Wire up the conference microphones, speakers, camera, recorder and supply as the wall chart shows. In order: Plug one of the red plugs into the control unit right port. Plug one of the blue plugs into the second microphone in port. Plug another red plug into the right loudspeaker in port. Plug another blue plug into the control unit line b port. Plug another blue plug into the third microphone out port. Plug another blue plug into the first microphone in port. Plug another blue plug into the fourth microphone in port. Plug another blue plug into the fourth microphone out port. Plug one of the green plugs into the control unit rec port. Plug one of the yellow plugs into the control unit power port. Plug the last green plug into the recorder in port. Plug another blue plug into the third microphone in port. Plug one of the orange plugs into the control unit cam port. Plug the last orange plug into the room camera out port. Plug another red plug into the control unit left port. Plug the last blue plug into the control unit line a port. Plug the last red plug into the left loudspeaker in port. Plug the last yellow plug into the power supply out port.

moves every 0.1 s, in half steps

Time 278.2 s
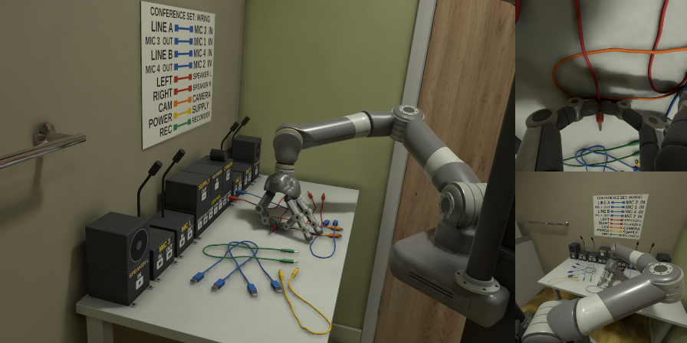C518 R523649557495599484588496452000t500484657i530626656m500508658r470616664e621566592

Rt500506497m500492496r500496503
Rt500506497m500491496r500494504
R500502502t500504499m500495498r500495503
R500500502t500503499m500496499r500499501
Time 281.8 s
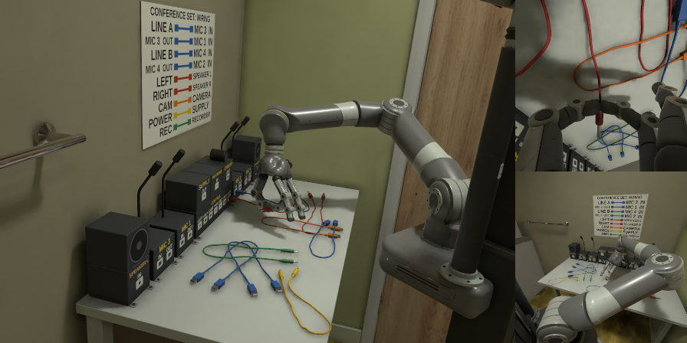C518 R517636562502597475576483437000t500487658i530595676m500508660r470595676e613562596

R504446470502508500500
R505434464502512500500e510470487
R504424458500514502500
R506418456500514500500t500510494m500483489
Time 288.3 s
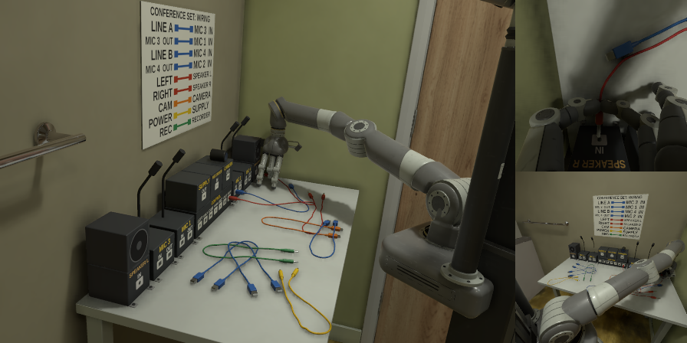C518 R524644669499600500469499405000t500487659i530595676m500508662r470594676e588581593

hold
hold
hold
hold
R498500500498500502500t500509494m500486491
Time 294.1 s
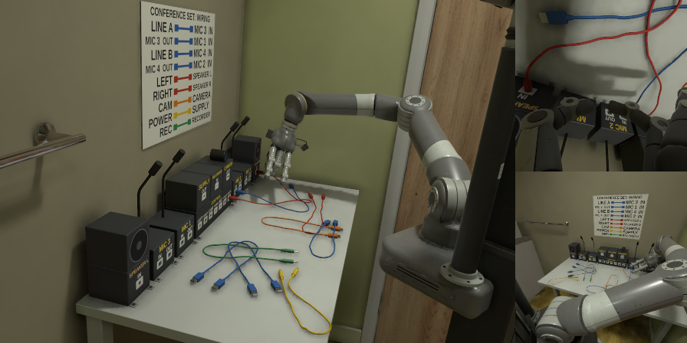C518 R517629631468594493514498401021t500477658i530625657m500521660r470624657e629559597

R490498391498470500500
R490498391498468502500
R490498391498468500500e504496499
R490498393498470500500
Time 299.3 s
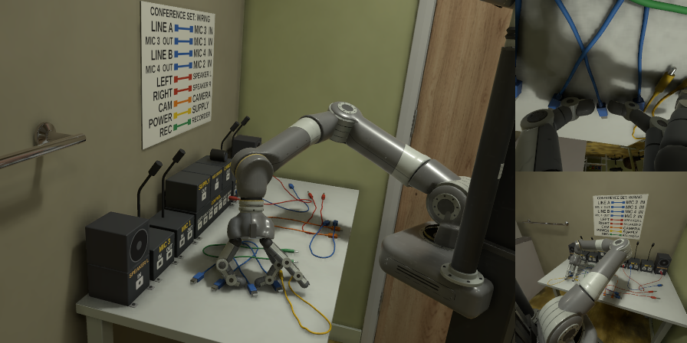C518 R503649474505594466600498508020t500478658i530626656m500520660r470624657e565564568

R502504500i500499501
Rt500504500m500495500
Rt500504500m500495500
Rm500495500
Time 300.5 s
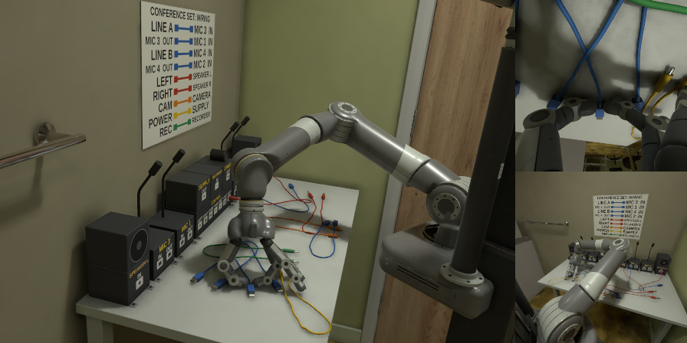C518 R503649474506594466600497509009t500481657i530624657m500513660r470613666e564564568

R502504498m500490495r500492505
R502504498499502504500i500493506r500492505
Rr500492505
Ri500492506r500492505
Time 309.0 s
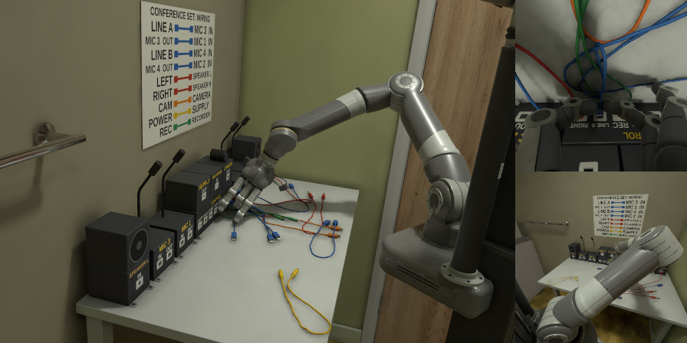C518 R492641582455589510470496405008t500482658i530594676m500513661r470594677e613541583

Rt500508496m500488494
R500500500t500507496m500489494
hold
hold
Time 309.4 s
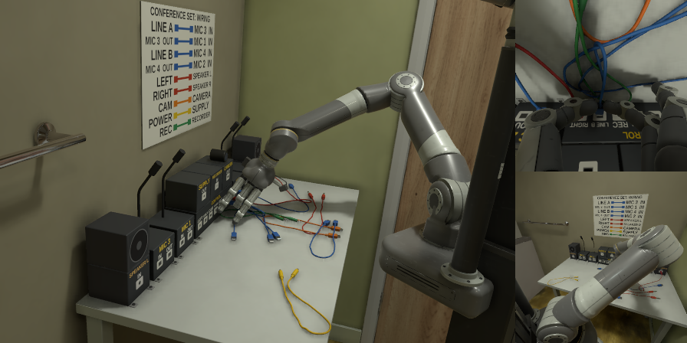C518 R492641582455588511470496405008t500482658i530594676m500513661r470594677e613540583

R500500500500498502500
R500500500499496504500
R498502502499496506500
R495502503499496508500
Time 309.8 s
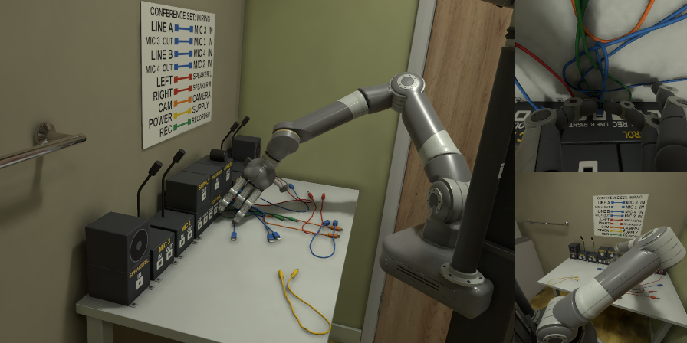C518 R492642582451587509472494404008t500482658i530594676m500513661r470594677e615541584

R495502503499496506500t500508496m500488493
R494500501499498504500t500509495m500486492
R492500501t500510494m500484490
R493500503t500512493m500482489
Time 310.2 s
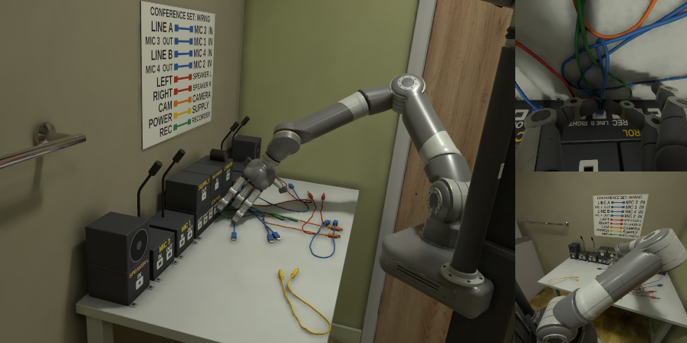C518 R490642583449586508473493404008t500482658i530594676m500513661r470594677e616542585

R493502503t500513493m500480488
Rt500514492m500478486
hold
hold
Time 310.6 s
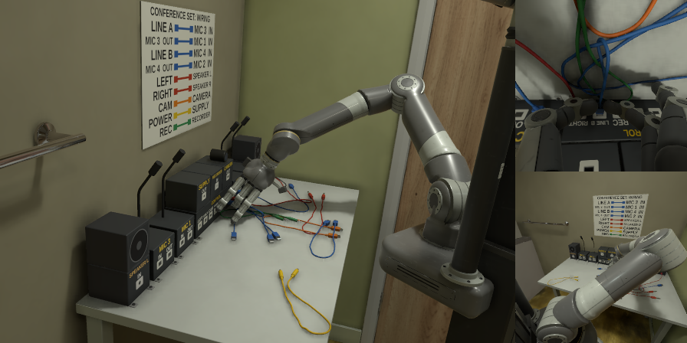C518 R490642583449586508473494404008t500482659i530594676m500513661r470594677e615542585

R496500499500498500500t500519488i500501500m500470479r500501499
R494500499500496500500t500521486m500468477
R488500500500490500500m500468476
R481502503500486500500t500522486
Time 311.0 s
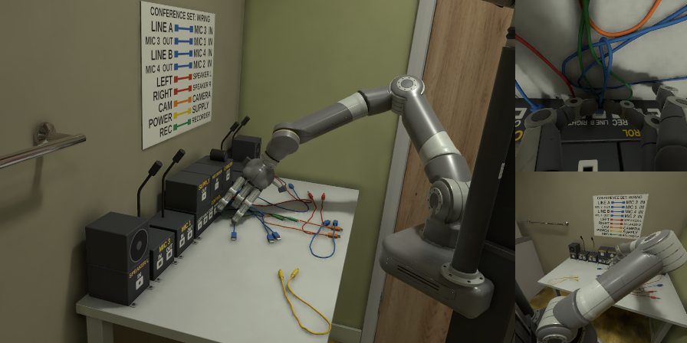C518 R490641583449586507477494403008t500483658i530595676m500514662r470595676e615543586

R475500504500486502500i500499500m500467475r500499500
R469504505498488502500
R467508505498492500500
R463508505
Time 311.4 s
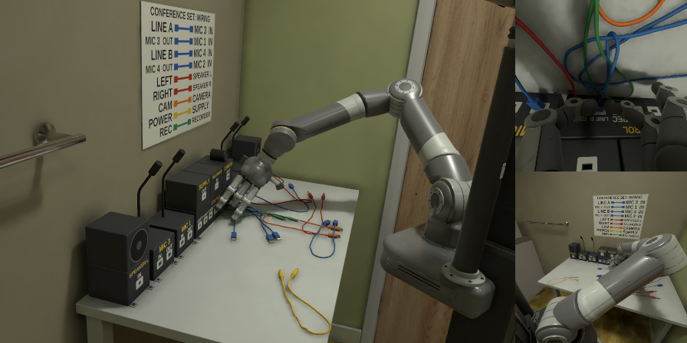C518 R488640584450586505481494402008t500483658i530594676m500514662r470594676e614546588

R459508506
R456508508
hold
hold
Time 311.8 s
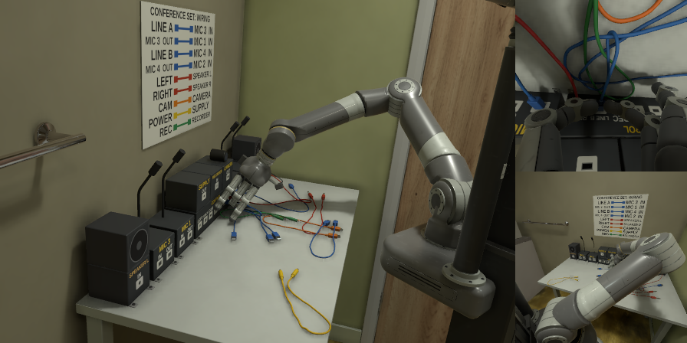C518 R487640584450586506480495402008t500483658i530594676m500514662r470595676e613546587

hold
Rt500519488m500469478
R463508507t500509495m500484491
R467506505498494502500t500499500m500499500
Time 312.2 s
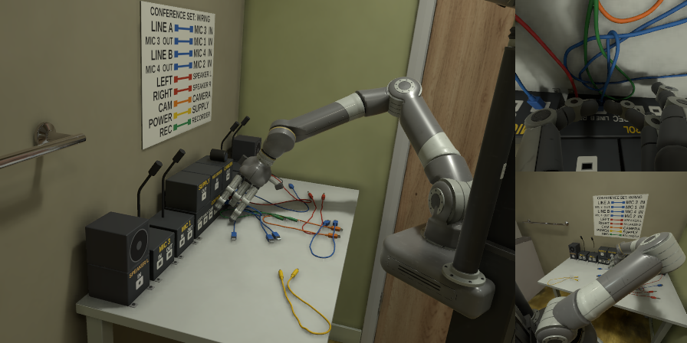C518 R487640584450586506480495402008t500483658i530594676m500514662r470595676e613545587

R475506504t500498500m500501500e494524513
R484504502496496499500t500496500m500503500e498520514
R496504499496504499500t500495500m500504500r500501500e499508506
R503500496496506499500t500490501i500511495m500510499r500507497e504498501
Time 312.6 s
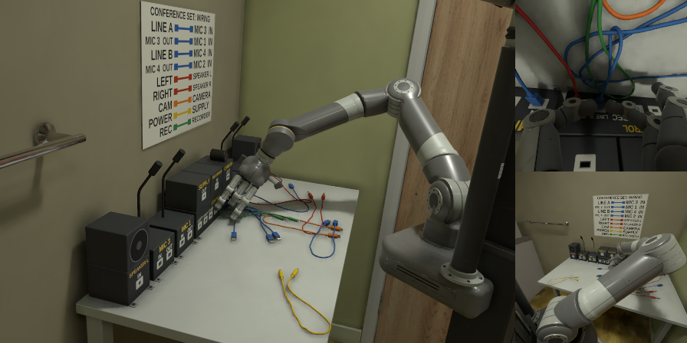C518 R487640584449586506482496402014t500480657i530594676m500517662r470594676e614546588

R508494499t500490501i500517491m500507499r500516492
R508484499t500494501i500521488r500523486
R511476496t500499500i500519487m500501499r500523485
R514468490500498498500t500502500r500517488
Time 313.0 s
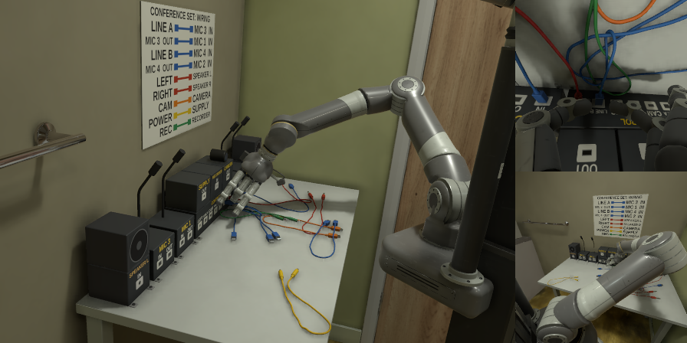C518 R489636583450586505481495402027t500473658i530617663m500523660r470618662e616544587

R517464484500492498500i500509493
R514464472498480498500i500505496r500504497
R512470461499470496500
R507480451501458494500i500501499
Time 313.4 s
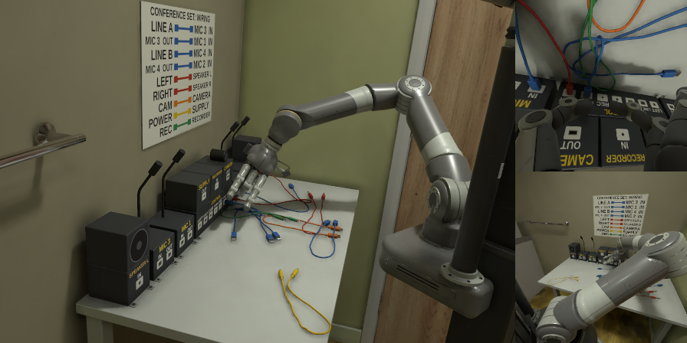C518 R492628576452588497499496400025t500475658i530624658m500523660r470625657e621543587

R505486440503448492500i500501499
R502494434503444490500e475534519
R500496429503440490500
R498498429503438492500
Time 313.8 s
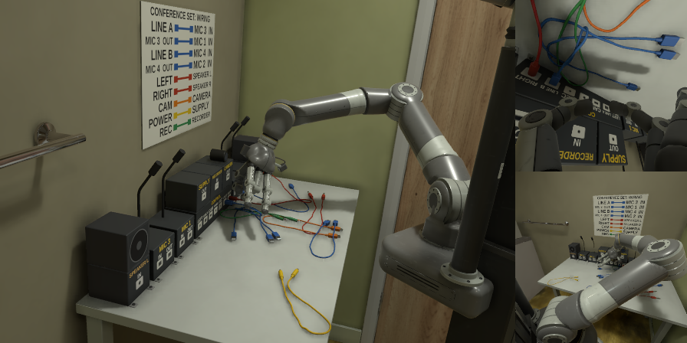C518 R493627561463591480542497409025t500475658i530624657m500523660r470624657e616549590

R498498431505438493500
R496502435505442493500
R495504439505446495500
R493510450505454497500
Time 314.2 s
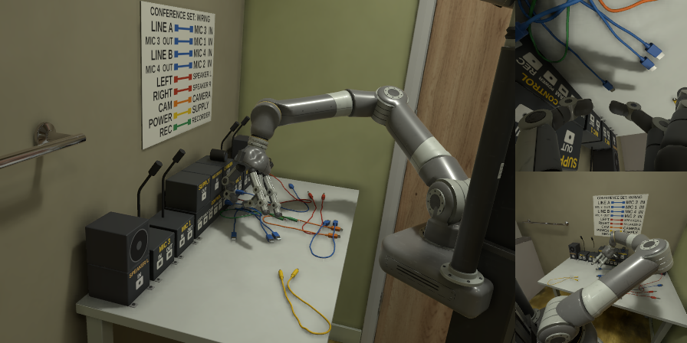C518 R492627546478593471577498436025t500475658i530624657m500523660r470624657e604553589

R491514462505466497500
R491516476504478499500
R494514487502486500500e480514499
R499510494e490514502
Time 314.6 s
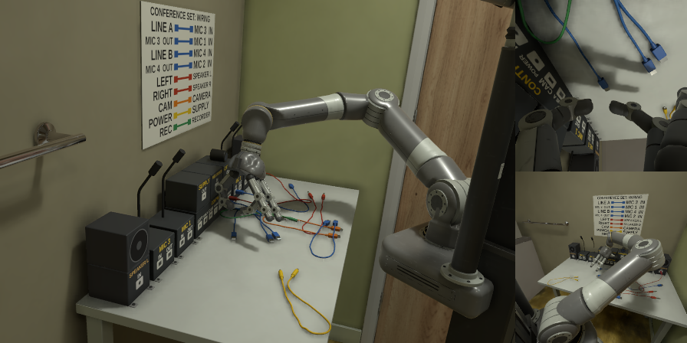C518 R491631542484594470586498449025t500475658i530624657m500523660r470624657e597555587

R500506498
R500502500500500500500
hold
hold
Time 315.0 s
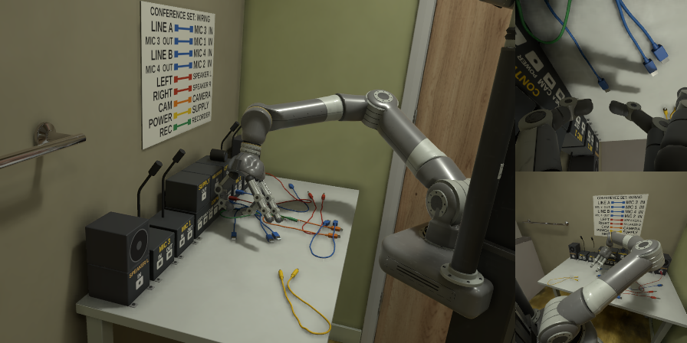C518 R490631542484594470586498449025t500475658i530624657m500523660r470624657e597556587

hold
R500502498500502500500t500498500m500501500
R500508498
R500518498500506500500
R498528498500510500500m500501500
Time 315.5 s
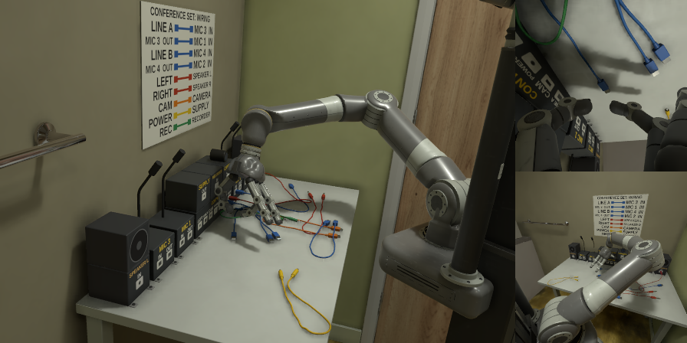C518 R490633541483594470585498447027t500474658i530624657m500524660r470624657e597556588

R499536496500512500500
R499542496500510500500
R498542498500508500500
R498538500
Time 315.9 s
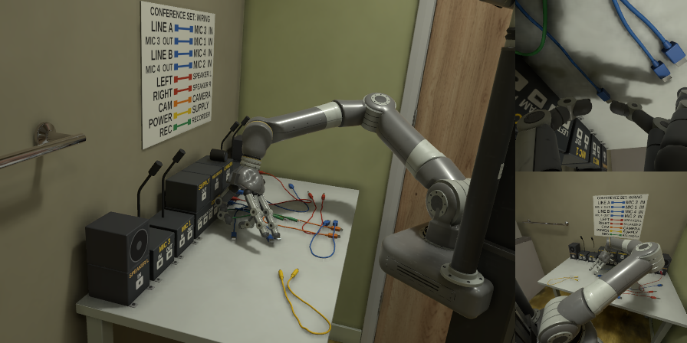C518 R490642541481594472580498440028t500473658i530624657m500524660r470624657e596559589

R500532498
R502526498
R502518500e499512506
R500510500e499512506
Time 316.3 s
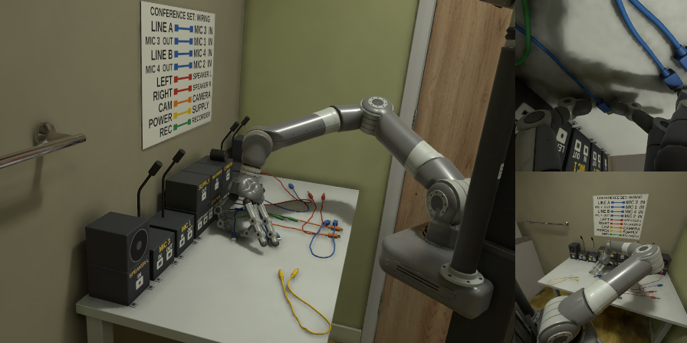C518 R490648540481594471580498440028t500473658i530625657m500524660r470624657e595562590

R500506500
R500504500
R500504500
hold
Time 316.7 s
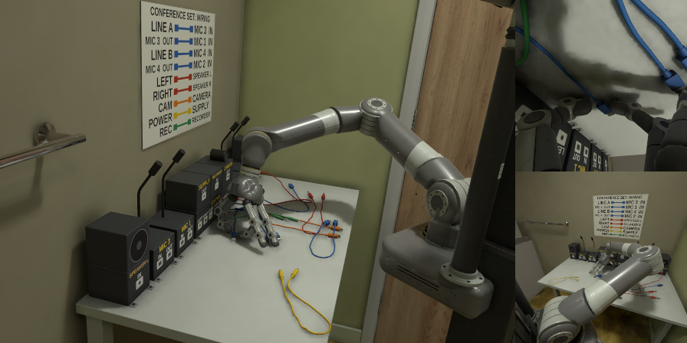C518 R490649540482594471580497440028t500474657i530626656m500524660r470624657e594562590

hold
Rt500505501m500495500
R502504500
R504504501m500495500
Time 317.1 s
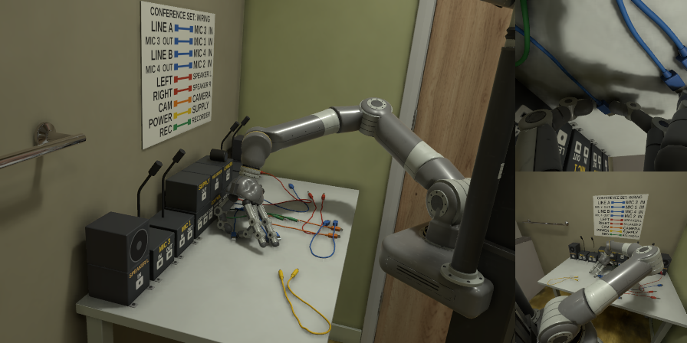C518 R490649540482594471580497440022t500476658i530626656m500522660r470624657e594562590

R506504499t500503500m500495500
Rt500502500m500495500
R504504501502500502500t500503500m500495500
Rt500498500m500499500
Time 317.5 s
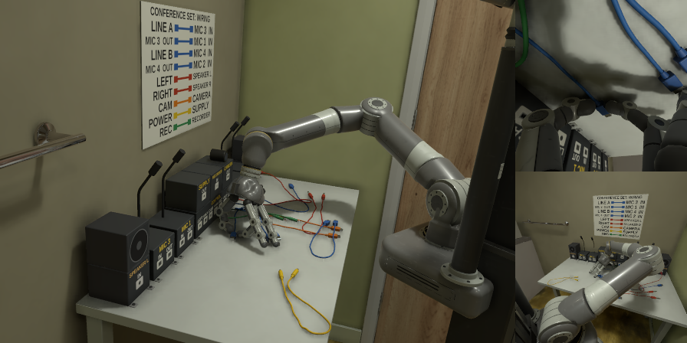C518 R491649540482594472580498440015t500479658i530625656m500517660r470624657e595562590

Rt500500499i500497502m500497498r500499501
Rt500503498i500493506m500493496r500495504
Rt500505497m500490494r500491507
Ri500493506m500492496r500492507
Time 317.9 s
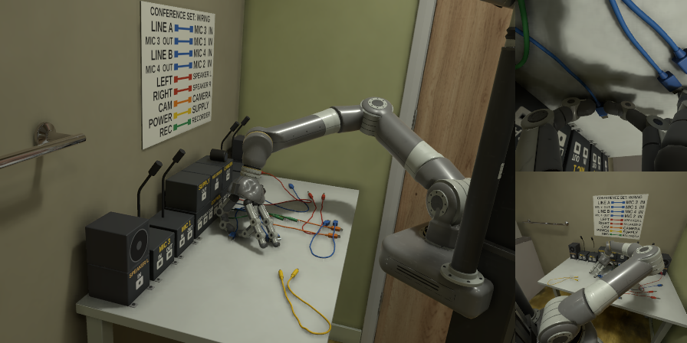C518 R491649540482594472580497440011t500479657i530624657m500514659r470620661e595562590

Rt500507498i500493506m500492497r500492506
R500502500i500493506r500492506
R500500500r500492505
R500496500t500507497i500492506m500491496r500492505
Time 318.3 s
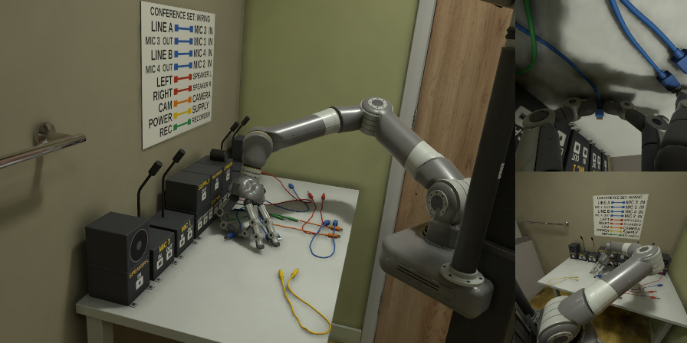C518 R491649540482594471580497440009t500481657i530623658m500513659r470610668e595562590

R498488500m500490496r500492505
R498480502498504500500i500492506r500492505
R498474502495508495500i500492506m500490495r500493504
R496466499491514491500t500505498i500492505m500493497r500496502
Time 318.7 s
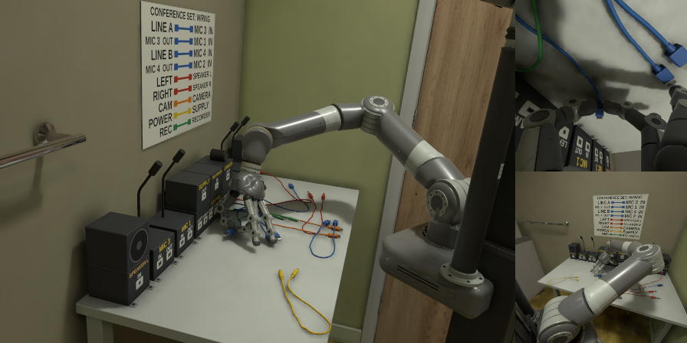C518 R491645541483594470578495437009t500481658i530615664m500513660r470601674e595560589

R496464497488516488500t500503499i500492505m500496498
R498474500489512490500t500504498i500492505
R498486502493508493500t500503498i500493504r500499500
Ri500494504
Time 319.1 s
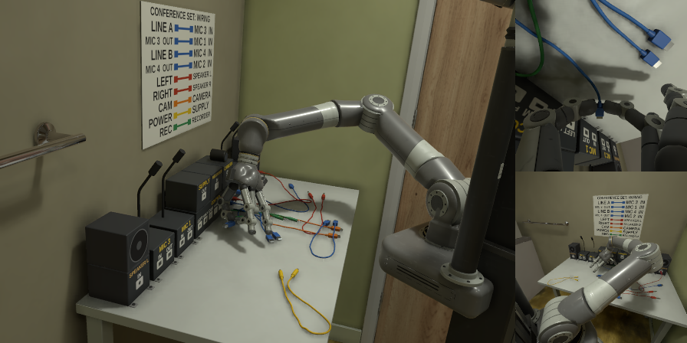C518 R490639540487593465571484431009t500481658i530606670m500513660r470599675e594560588

Ri500495503
Ri500496503r500501499
hold
Rt500504498m500495497r500502499
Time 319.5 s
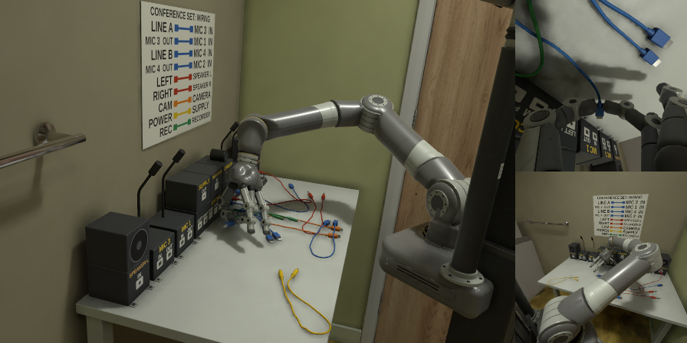C518 R490639540487593465570484431009t500481658i530601673m500513660r470599674e594560588

R501498496t500506497i500498501m500492496r500501500
R501498492500502500500i500497501m500491495r500498501
R501496482500504500500t500507496i500496502m500490495r500496502
R502496472500508500500i500496502r500496502
